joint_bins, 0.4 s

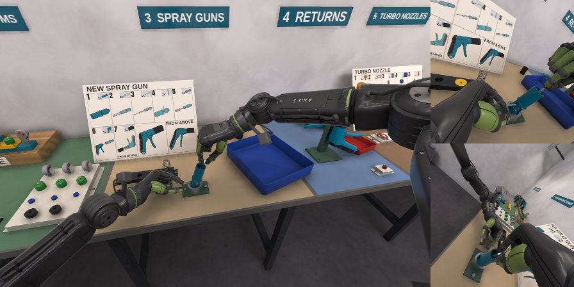R joints 114 34 -127 82 -9 44 95, 537 -72 914, 10 29 -95, 3 96 29, 0, tips 16 37 124, 17 54 125, 7 45 63, -10 43 56, -22 41 51. L joints 40 37 -52 102 56 -29 70, 533 12 824, 1 -89 -45, -100 0 -2, 5, tips 15 -33 125, 16 -62 126, 6 -44 74, -10 -40 66, -22 -39 60. Torso joints 298. Base. Head -11 35. Camera 109 -17 1283, 80 -16 -58, -20 -98 0

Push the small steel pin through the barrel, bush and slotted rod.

128 128 128 128 128 128 128 1 128 128 128 128 128 128 128 128 128 128 128 128 128 128 128 128 126 128 128 126 127 129 12 128 128 128 128 128 128 128 128 128 128 128 128 128 128 128 128 128 128 128 128 128
